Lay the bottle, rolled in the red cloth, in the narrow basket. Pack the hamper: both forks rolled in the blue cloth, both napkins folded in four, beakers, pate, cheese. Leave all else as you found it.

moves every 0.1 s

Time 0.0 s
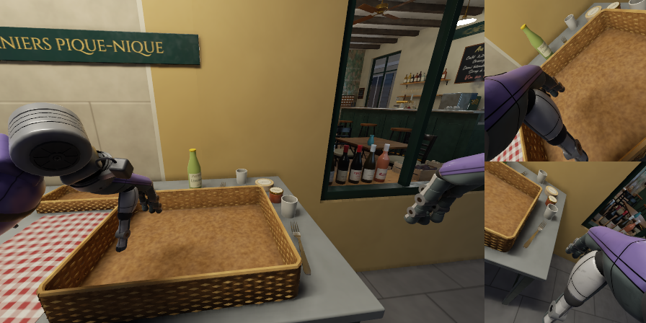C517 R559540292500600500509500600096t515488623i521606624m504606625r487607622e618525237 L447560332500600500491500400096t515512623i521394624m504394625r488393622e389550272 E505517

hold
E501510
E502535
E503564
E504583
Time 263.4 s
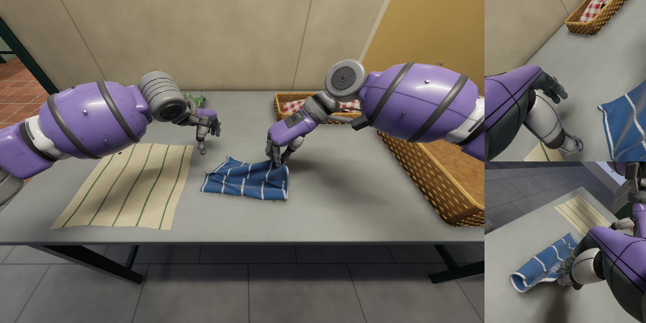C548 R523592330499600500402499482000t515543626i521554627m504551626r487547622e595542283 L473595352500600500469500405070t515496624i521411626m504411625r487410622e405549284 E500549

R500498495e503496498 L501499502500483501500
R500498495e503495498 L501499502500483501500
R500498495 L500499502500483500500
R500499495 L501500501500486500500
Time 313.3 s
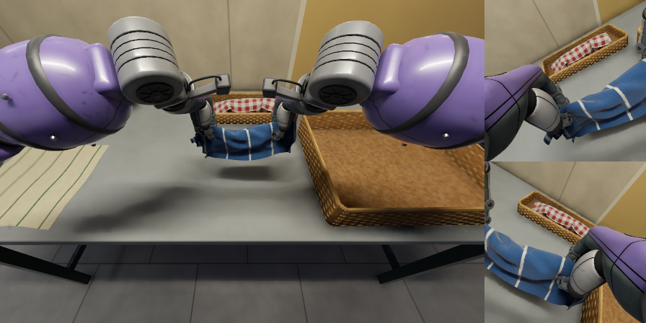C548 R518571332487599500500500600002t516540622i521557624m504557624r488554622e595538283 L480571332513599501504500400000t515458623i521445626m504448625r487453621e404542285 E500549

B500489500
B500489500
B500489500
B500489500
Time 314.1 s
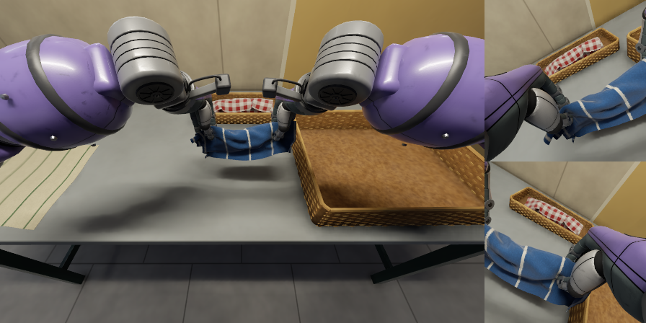C548 R518571332487599500500500600002t516540622i521557624m504557624r488554622e595538283 L480571332513599501504500400000t515458623i521445626m504448625r487453621e404542285 E500549

B500492500
B500492500
B500493500
B500493500
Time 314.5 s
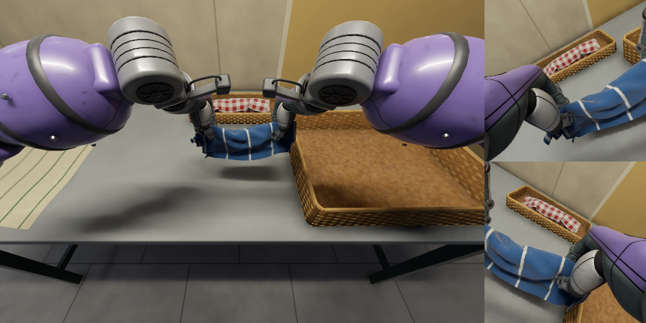C548 R518572332487599500500500600002t516540622i521557624m504557624r488554622e595538283 L479571332513599501504500400000t515458623i521445626m504448625r487453621e403542285 E500549

B500494500
B500496500
B500497500
hold
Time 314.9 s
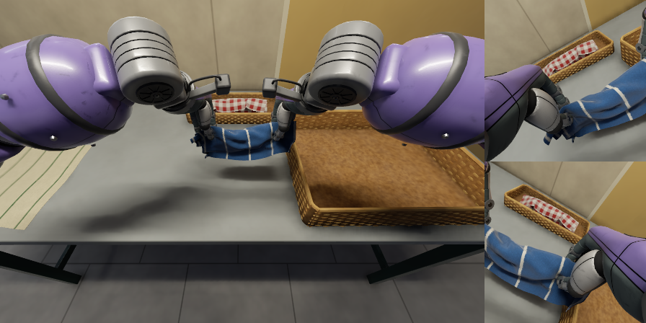C548 R518571332487599500500500600002t516540622i521557624m504557624r488554622e595538283 L479571332513599501504500400000t515458623i521445626m504448625r487453621e403542285 E500549

B500499500
hold
B500498500
hold
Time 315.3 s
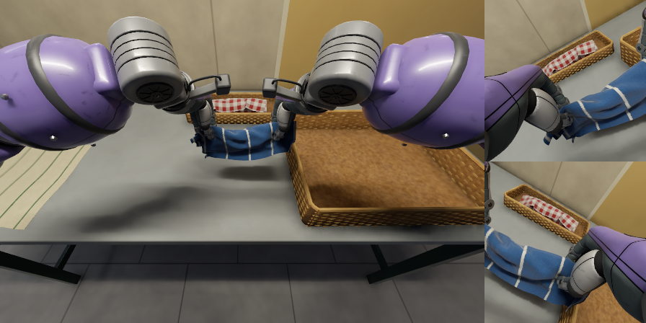C548 R518572332487599500500500600002t516540622i521557624m504557624r488554622e595538283 L479571332513599501504500400000t515458623i521445626m504448625r487453621e404542285 E500549

B500497500
B500496500
B500494500
B500493500
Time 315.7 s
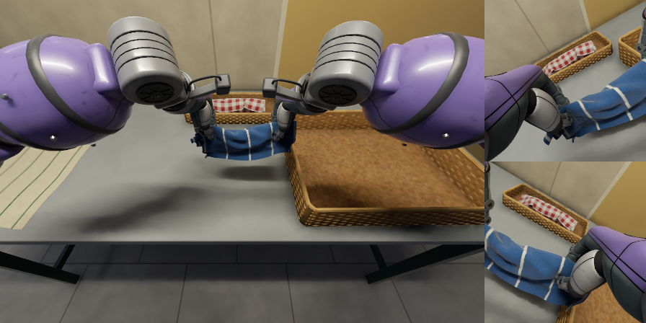C548 R518571332487599500500500600002t516540622i521557624m504557624r488554622e595538283 L480571332513599501504500400000t515458623i521445626m504448625r487453621e404542285 E500549

B500493500
B500492500
B500492500
B500491500
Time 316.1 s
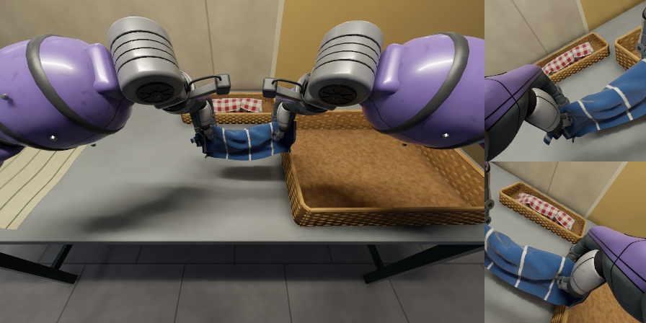C548 R518571332487599500500500600002t516540622i521557624m504557624r488554622e595538283 L480571332513599501504500400000t515458623i521445626m504448625r487453621e404542285 E500549

B500490500
B500490500
B500490500
B500490500
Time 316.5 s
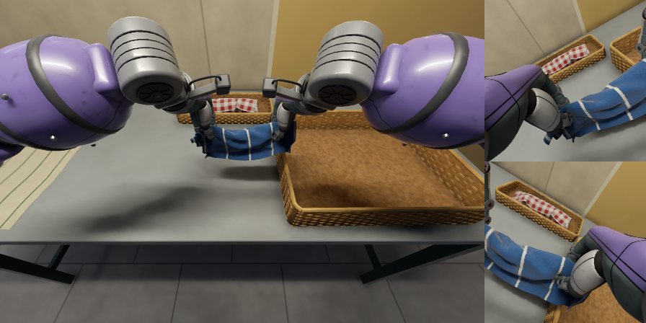C548 R518572332487599500500500600002t516540622i521557624m504557624r488554622e595538283 L479571332513599501504500400000t515458623i521445626m504448625r487453621e403542285 E500549

B500489500
B500489500
B500489500
B500490500
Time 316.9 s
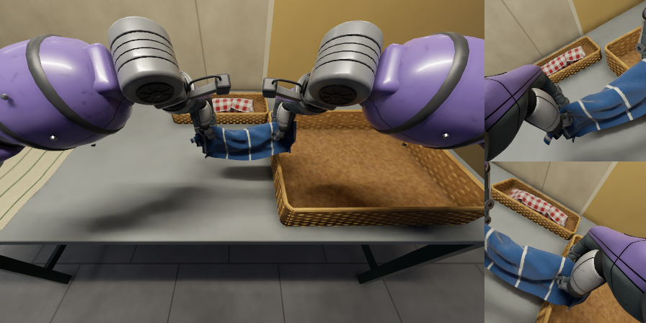C548 R518572332487599500500500600002t516540622i521557624m504557624r488554622e595538283 L479571332513599501504500400000t515458623i521445626m504448625r487453621e403542285 E500549

B500490500
B500490500
B500491500
B500492500
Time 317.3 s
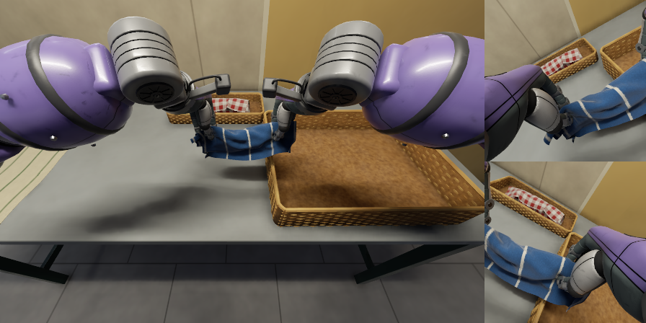C548 R518572332487599500500500600002t516540622i521557624m504557624r488554622e595538283 L479571332513599501504500400000t515458623i521445626m504448625r487453621e403542285 E500549

B500493500
B500493500
B500494500
B500495500
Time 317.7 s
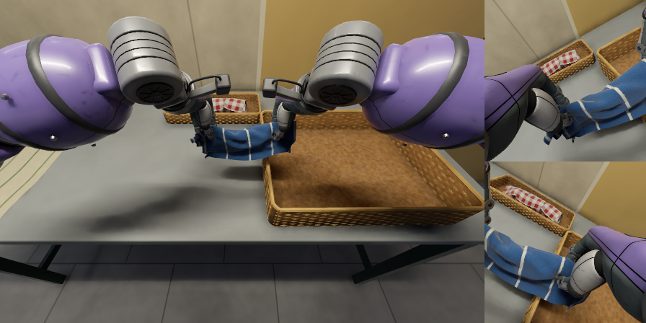C548 R518572332487599500500500600002t516540622i521557624m504557624r488554622e595538283 L479571332513599501504500400000t515458623i521445626m504448625r487453621e403542285 E500549

B500496500
hold
B500499500
hold
B500499500
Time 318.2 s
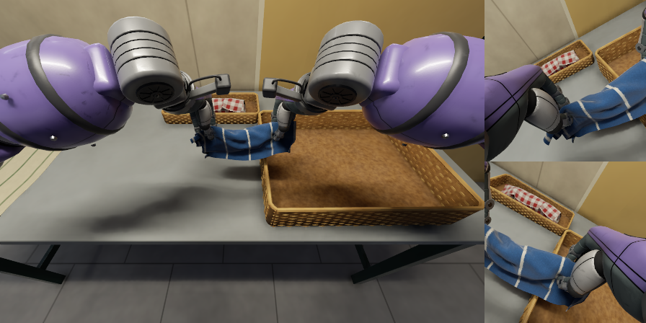C548 R518571332487599500500500600002t516540622i521557624m504557624r488554622e595538283 L479571332513599501504500400000t515458623i521445626m504448625r487453621e404542285 E500549

B500498500
B500497500
B500496500
B500495500
